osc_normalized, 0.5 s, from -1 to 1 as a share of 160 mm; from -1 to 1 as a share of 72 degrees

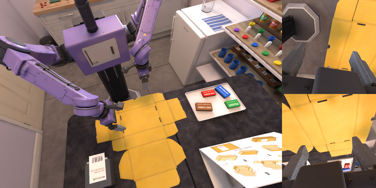R 545 -40 178, 6 37 -93, -99 16 0, 94. L 381 151 169, 0 0 -100, 99 -17 0, 94. Base. Camera 803 0 760, -50 15 -85, 40 91 -7

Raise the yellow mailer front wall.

[-0.001, 0.001, -0.161, 0.000, 0.000, 0.000, -1.00, -0.002, 0.001, -0.163, 0.000, 0.000, 0.000, -1.00, 0.000, 0.000, 0.000]
